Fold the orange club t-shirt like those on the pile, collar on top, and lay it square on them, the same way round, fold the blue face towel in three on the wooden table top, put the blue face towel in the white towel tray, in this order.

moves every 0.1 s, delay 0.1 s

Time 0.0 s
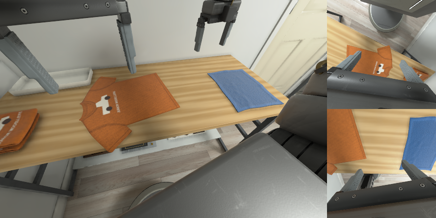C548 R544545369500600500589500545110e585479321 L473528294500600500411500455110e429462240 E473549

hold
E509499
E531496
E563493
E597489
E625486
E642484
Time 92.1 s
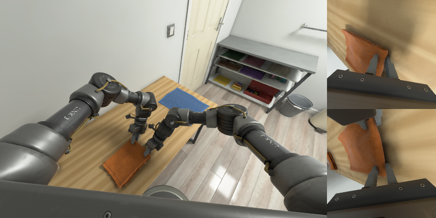C549 R475672312450580468552557563021e566593318 L455673330469582451552558563021e443572336 E505550

R501502501500500500497 L501502501
L501501501500500500497
R501502501501500500497 L501502501
L500501501500500500497
R500501501500500500497
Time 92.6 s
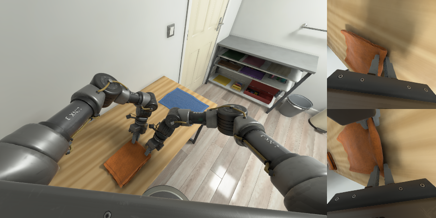C549 R476673312450580469552557563014e566593318 L455673330469581451552558563013e444572336 E505550

L500500500500500499497
R499500500500500500497
L500500500500500500497
R500500500
hold
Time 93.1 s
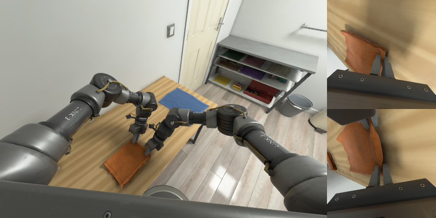C549 R476673312450580469552557563010e566593318 L455673330469582451552558563008e444572336 E505550

hold
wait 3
R500500500500500500495
R500500500500500500495
R500500500500500500495
hold
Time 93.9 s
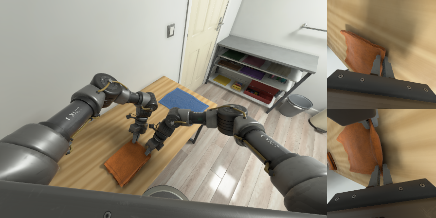C549 R476673312449580468552558563008e566593318 L455673330469581451552558563008e444573336 E505550

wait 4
R500497500501500499500 L499496500501500499500
R500491500502500498500 L499491499502500498500
R499485499503500497500 L499484499503500497500
R499480499504500497500 L499480498504500497500
R498476499505500497500e499481508 L498476498505500497500
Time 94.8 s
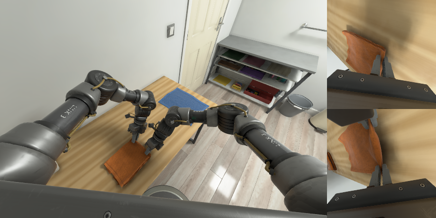C549 R476670312451582470553555564007e566591319 L455670330471583453553555564008e440569337 E505550

R499475499505500496500e498477509 L498474498505500497500
R499474499504500496500 L499473498504500496500
R499473499504500496500 L498473498504500496500
R499472499504499496500 L498472499504500496500e481470501
R499471499505499496500 L499471499504499496500e484465499
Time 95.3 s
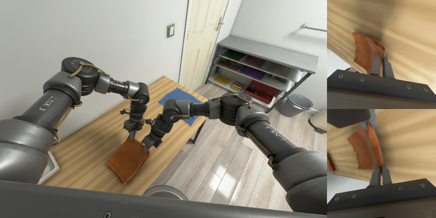C549 R475658312456587477557546568007e565581323 L454657329476589460557546568008e427558338 E505550

R500470499505499496500 L499470498504499497500e485467498
R500469499504499497500 L499469498504499497500e483473496
R499469499504499497500 L499469498504499496500e480474495
R499469500504499496500 L499469499504499496500e480475494
R499470500505499496500 L499470499504499496500
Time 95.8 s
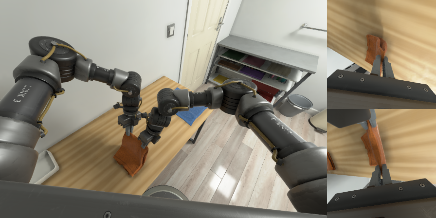C549 R475643311462591484558537572007e562569326 L454642328482593467558537572008e418543336 E505550

R500470500505499496500 L499471499505499497500
R500472499505499496500 L500472500505500497500
R500474500504499496500 L500474500504500497500
R500477500504500496500 L501477500504499496500
R501479501504499496500 L500480500504499496500
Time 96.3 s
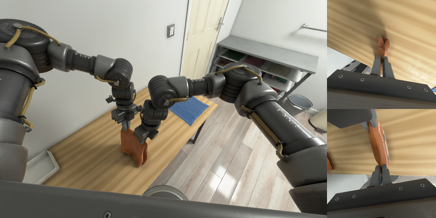C549 R475629311468594491559527576007e557555327 L453629328488596475560527575008e410532333 E505550

R501483500504497497500e491476498 L501484500504498497500
R502486501504496498500e494475498 L502486500503496498500
R504488502504494498500e499476499 L504487501503494498500
R506488504503493499500e501478498 L505487503503493499500
R508488505503492499500 L507488503502492499500
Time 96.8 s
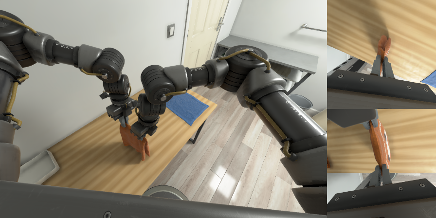C549 R476620312473596496556519580007e553544327 L454620329494598481557519580008e404527330 E505550

R510488507502492499500 L510489504502492499500
R513489508502492499500 L512489505503492499500
R515489510503493499500 L513490505503492499500
R518490511503493499500 L515490505503492499500
R519490512503492499500 L517490506502493499500
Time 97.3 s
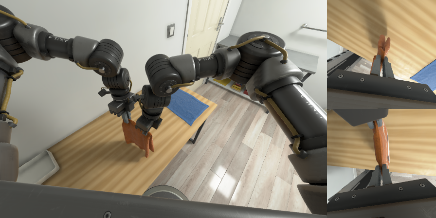C549 R481615315475597497545514588007e558536326 L459614331498599485545514588008e404523329 E505550

R521491514503492499500 L519490508503493499500
R523491516503492499500 L520491509503492499500
R525492516502492498500 L522492509503492499500e515493502
R526492517502492498500 L523493509502492499500e517494503
R528492518503492499500 L524493509503493499500e518494503
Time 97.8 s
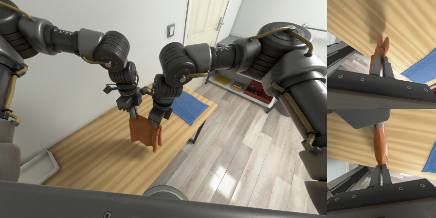C549 R492610323478597498533510594007e568532326 L468610334502599489533510594008e410521330 E505550

R529493519503492499500 L525493510503492498500
R530495520503493499500 L527494511503492498500
R531495521503493499500 L528495511503492499500
R532496522503492499500e526493494 L528497512503493499500
R533497522503492499500e525493493 L529497512503493499500
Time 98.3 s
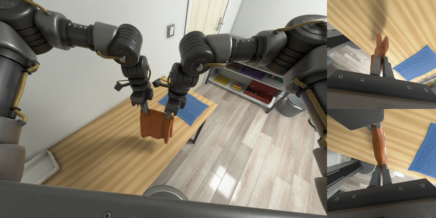C549 R506607332479598500521505598007e580529324 L481607340505600494520504598008e420519332 E505550

R531498521502493499500e522496494 L527497511502493499500
R527498518502494499500e518498495 L524498510502494499500
R521498515502495499500e514498496 L518499508502495499500
R515499510e509499497 L512500506
R508500505e505498498 L506499503
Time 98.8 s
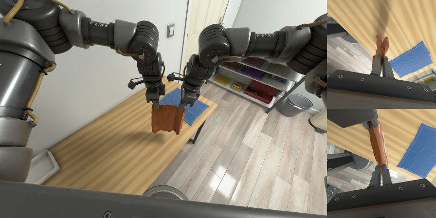C549 R520606342481598501509501600007e590527321 L493606345507600499510501600007e431519333 E505550

hold
R499500500501499500500 L500500499
R499500499 L499500499500499500500
hold
L500500500
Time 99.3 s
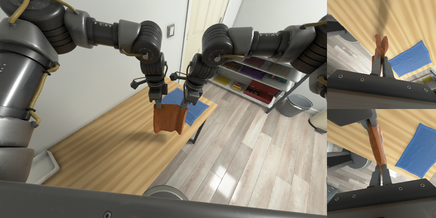C549 R522606344481598502508500600007e592526321 L495606346507600499509500600007e433519333 E505550

hold
hold
hold
hold
hold
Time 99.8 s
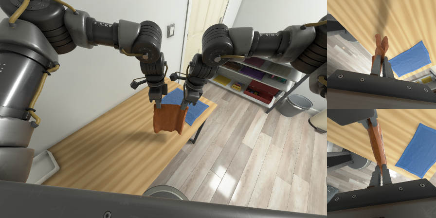C549 R522606344481598502508500600007e592526321 L495606346507600499508500600007e433520333 E505550

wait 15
B500500502
B500500508
B500500517
B500500526
B500500533
R498499500 L498499500 B500500540
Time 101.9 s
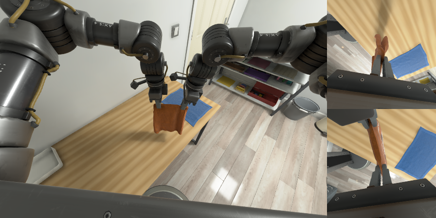C549 R522606344481598502508500600007e592526321 L495606346507600499508500600007e432519333 E505550

B500500548
B500500554
R499500500 L499500499 B500500560
B500500565
L498500500 B500500571
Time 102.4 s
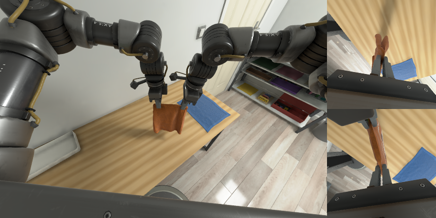C549 R522606344481598502508500600007e592526321 L495606346507600499508500600007e432519333 E505550

B500500575
B500500579
B500500582
B499500584
R499499499 B499500586
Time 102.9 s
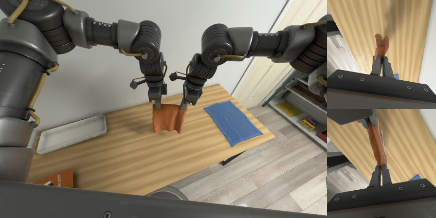C549 R522606344481598502508500600007e592526321 L495606346507600499508500600007e432519333 E505550

B500500587
B500500587
R500500500 B500500586
B500500585
B500500583
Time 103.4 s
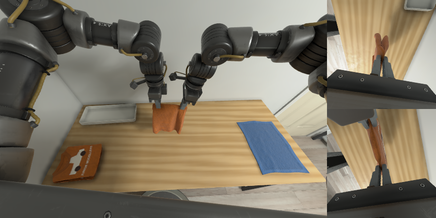C549 R522606344481598502508500600006e592526320 L495606346507600499508500600007e432519333 E505550

B500500580
B500500576
B500500571
B499500567
B499500561
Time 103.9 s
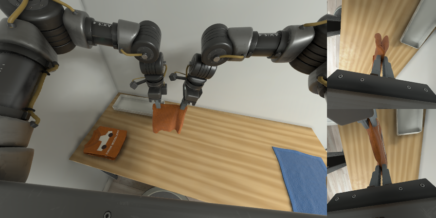C549 R522606344481598502508500600006e592526321 L495606346507600499508500600007e433519333 E505550

B500500555
R501499499 L501499499 B500500548
L501500500 B500500541
R502500500 B500500533
B500500527
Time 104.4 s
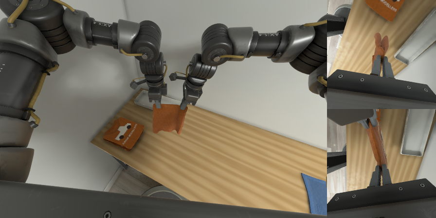C549 R522606344481598502508500600006e592526321 L495606346507600499508500600007e433519333 E505550

L501500499 B500500518
B500500510
L502500500 B499500506
R502500500 B496500514
B492500529
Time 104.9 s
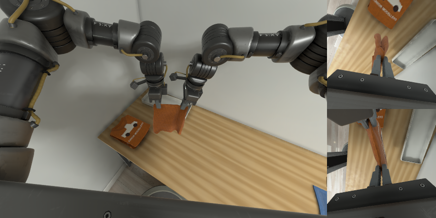C549 R522606344481598502508500600006e592526321 L495606346507600499508500600007e433520333 E505550

R498499498 L497499498 B488500546
B485500559
B483499570
R498499500 L498499499 B482499573
B481499573
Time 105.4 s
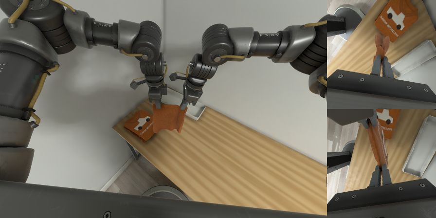C549 R522606344481598502508500600006e592526321 L495606346507600499508500600007e433520333 E505550

B482499567
B485499559
B489500546
L501500501 B492500530
R503501501
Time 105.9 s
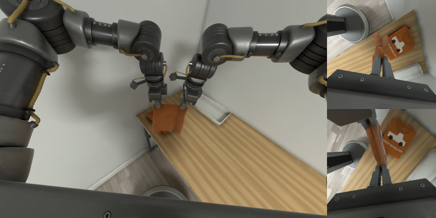C549 R522606344481598502508499600006e592526321 L495606346507600499508500600007e433520334 E505550

L504500501
hold
hold
hold
hold
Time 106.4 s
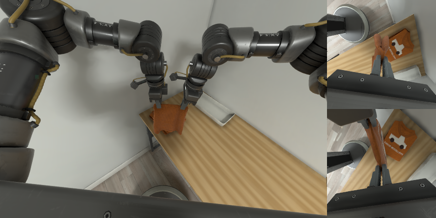C549 R522606344481598502508500600006e591526320 L495606346507600499508500600007e432519333 E505550

hold
hold
hold
hold
hold
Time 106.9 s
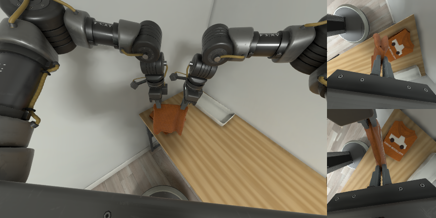C549 R522606344481598502508500600006e592526321 L495606346507600499508500600007e433519333 E505550

hold
hold
hold
hold
hold
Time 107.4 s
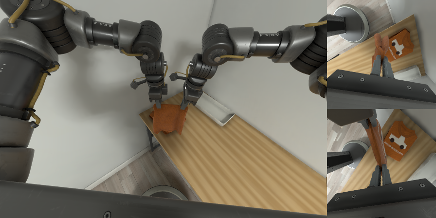C549 R522606344481598502508499600006e592526321 L495606346507600499508500600007e433519333 E505550

hold
hold
hold
hold
hold
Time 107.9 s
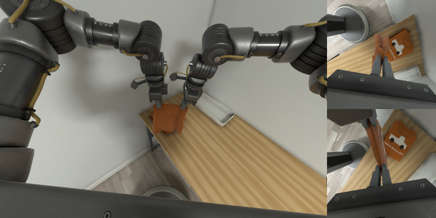C549 R522606344481598502508499600006e592526321 L495606346507600499508500600007e433519333 E505550

hold
hold
hold
R500500504501498500500 L499500503501499500500
R499500509502497500500 L499500506502497500500
R498499514503495500500 L498500510503495500500
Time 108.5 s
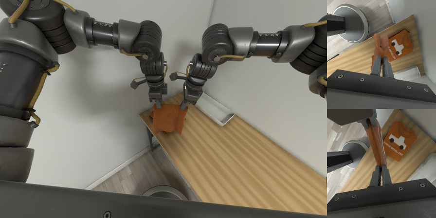C549 R522606345481598503507499600006e592526321 L495606347507600500507499600007e433520333 E505550

R497499518504494500500 L497500512504494500500
R497499521504493500500 L496499514504493500500
R497500523505493500500 L496499515505492500500
R496500523505492500500 L496499516505492500500
R495499523505492500500 L495500515505492500500
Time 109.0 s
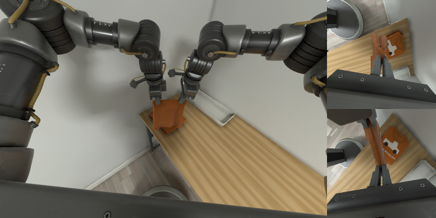C549 R521606355480598507496492600006e589526322 L493606353507599508496493600007e432520333 E505550

R495499523505492500500 L495500515505493500500
R495499522505492500500 L495500515505493500500
R495500521505492500500 L496499515505492500500
R495499521506492500500 L496499514505492500500
R495500522506493500500 L496499514506492500500e503494498
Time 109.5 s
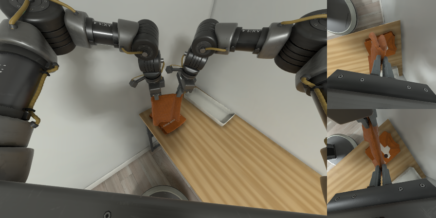C549 R518606366479597512482484597006e583526323 L491606361505598517483484597007e432520333 E505550

R494499521505493500500 L495500514506492500500e504493498
R493499521505492500500 L495499514505492500500e505492497
R493499520505492500500 L495499513505493500500e505495498
R493500521505492500500 L495499513505493501500e505497499
R493499520506492501500 L496499513505492501500e505499500
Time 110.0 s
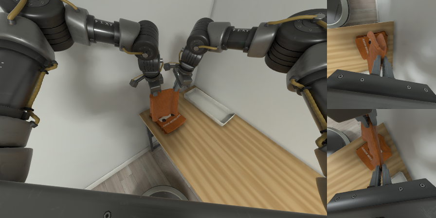C549 R515605376477596517470476592006e578527324 L489605368502597526470476592007e433517332 E505550

R492500520506492502500 L495500513505492502500
R492501520506493502500 L495501513506492502500
R491502520505492502500 L495502513506492502500
R491502520506492502500 L494502513506492502500
R491503519506492502500 L494503512505492502500
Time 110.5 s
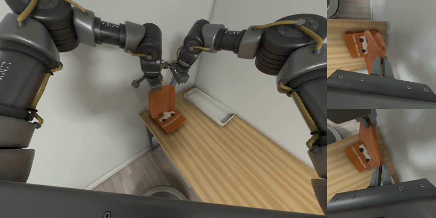C549 R511606387471593522458467585006e572529325 L486606374495594534459467585007e436518333 E505550

R491503518506492503500 L494503512505492503500
R491504518506492503500 L494504511506492503500
R491504519506492502500 L495504511506492503500
R490505518505492502500 L495505511506492502500
R489505518505492502500 L494505511505492502500
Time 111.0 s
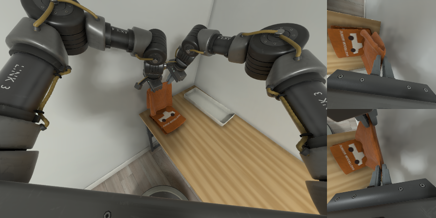C549 R506608396464590526449458575006e567533326 L483608380486590542449457575007e441520333 E505550

R490505516505493502500 L493505510505493502500
R491504514505494502500 L495504509504494502500
R494503510504496502500 L497503506503495502500
R496502507503497501500 L498502504503496501500
R498501504
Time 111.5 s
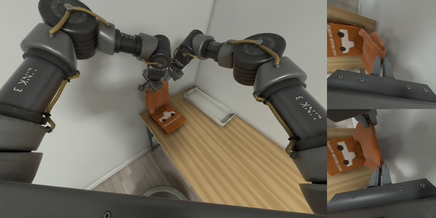C549 R502610403459586529443451566006e561539327 L481610385478586546443451566007e446523334 E505550

R498500501501499500500 L499500500
hold
hold
hold
hold
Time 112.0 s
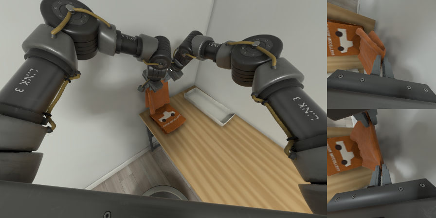C549 R501610403458586529442450565006e560539327 L481610385478586547442450565007e447524334 E505550

hold
hold
hold
hold
hold
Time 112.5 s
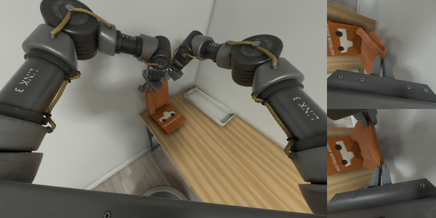C549 R501610403458586529442450565006e560539327 L481610385478586547442450565007e447524334 E505550

hold
hold
hold
hold
hold
R500500501501500501500 L500500500501500501500
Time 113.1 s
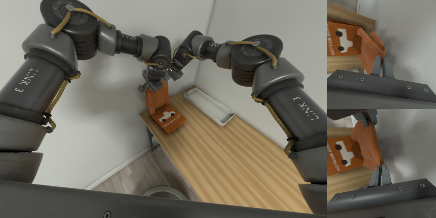C549 R501610403458586529442450565006e560539327 L481610385478586547442450565007e447524334 E505550

R499500501503500502500 L499500501502500502500
R499501502504500504500 L498500502504500504500
R498501502505500505500 L498500503505500505500
R498501503506500505500 L498501502506500505500e515498497
R497501503507500505500 L497502503506500506500
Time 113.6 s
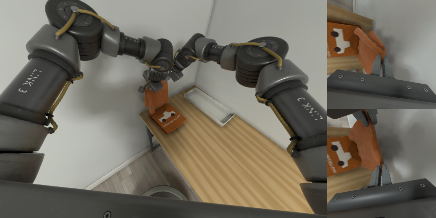C549 R501611404454583533445445562006e565541327 L480611386474582550445445562007e449524334 E505550

R497501503507499506500e517505500 L497501503507500506500e518497496
R498500503507500506500 L497501503507500506500
R498500503506500506500 L498500503507500506500e517500496
R497501503506500506500 L498501502506500506500
R497501504507500506500 L497500503506500506500
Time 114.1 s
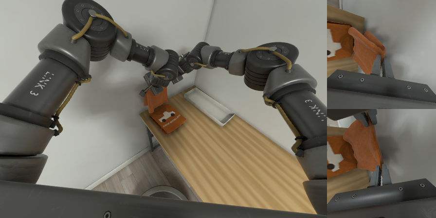C549 R499612406447574542451433556006e573544327 L479612387466573559451433556007e457524332 E505550

R498501503507500506500 L497501503506500505500
R498500503506500505500 L497500503506500505500
R498500502505500505500 L498500502506500505500
R498500501504500504500 L498500501504500504500
R499500501503500503500 L499501500503500502500
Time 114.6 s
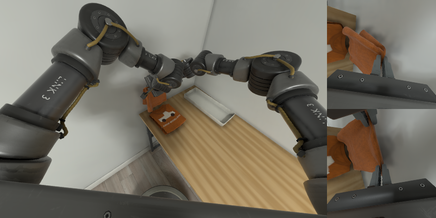C549 R498612407440564549457424548006e579549327 L478612389460563566458423548007e464527331 E505550

R499500501502500501500 L499500500
hold
L499499500
hold
hold
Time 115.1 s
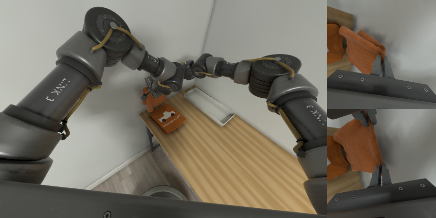C549 R498612408439561550459421546006e580551327 L477612389459561568459421546007e465528331 E505550

hold
hold
hold
hold
hold
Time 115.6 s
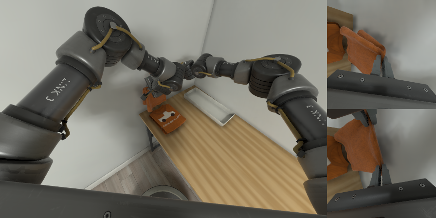C549 R498612408439561550459421546006e580551327 L477612389459561568459421546007e465528331 E505550

hold
R500503499 L500503500
R501507499 L500507499499500500500
R501512499499500499500 L501512498498500499500
R502514498498500498500 L502514497
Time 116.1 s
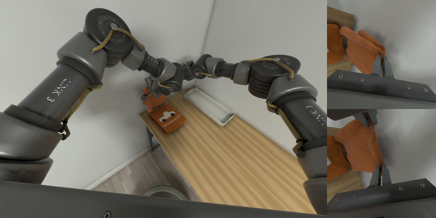C549 R498613407439561550459421546006e580552327 L477613389459561568459421546007e465529331 E505550

R503514496498500498500 L503515496498500498500
R505513494498500498500 L505513494498500498500
R507511492497500498500 L507510492497500497500
R508509490497500498500 L509509490
R510507488498500498500 L510508488497500498500
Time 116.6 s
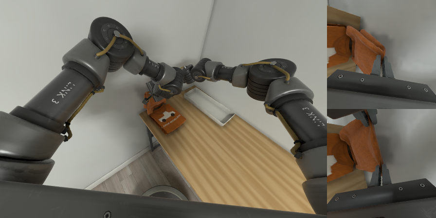C549 R500620405441565548456425549006e580554327 L479620387461565565456425549007e465533332 E505550

R512507486498500498500 L512508486497500498500
R513507485497500497500 L513507485497500497500e508499497
R514507484497500497500 L513507484e509501497
R513506485498500498500 L513506484498500498500e509501497
R513507485498500498500 L512507485497500498500
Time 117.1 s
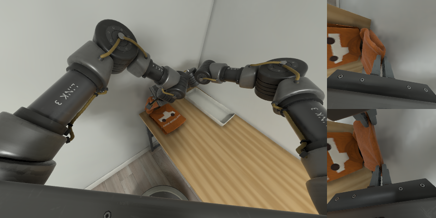C549 R505624399444570545453429552006e586553325 L485624380464569562454429553007e468534331 E505550

R511508486497500498500 L512508486497500498500
R511509487497500498500 L512509487498500498500
R510509488498499498500 L511509487498500498500
R511509488498499498500 L510509488498500498500
R510510488498500498500 L510510488498500498500
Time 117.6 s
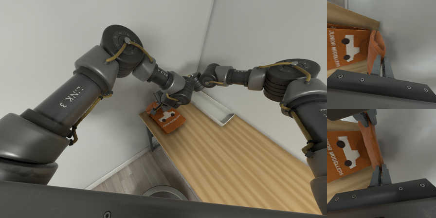C549 R511628392446573542451432555006e592553324 L491628374466573559451432555007e472536330 E505550

R510510488 L510510488498500498500
R510511488498500498500e508500497 L510511488
R510511488e508499497 L510511488498500499500
R509511488498500498500 L510511488498500499500
R510511489498500498500 L509510489498500498500
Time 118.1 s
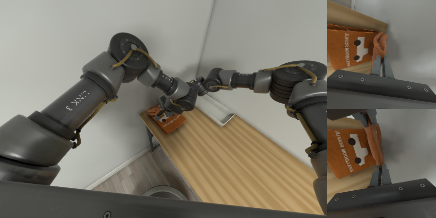C549 R516633386448576540449436557006e597553323 L496633368468576557450435557007e475540329 E505550

R510511489498500498500 L509511489498500498500
R510512489498500499500 L509512489
R509512489498500499500 L509512489498500498500
R509512489498500498500 L509512489
R508512490498500498500 L509513489498500498500
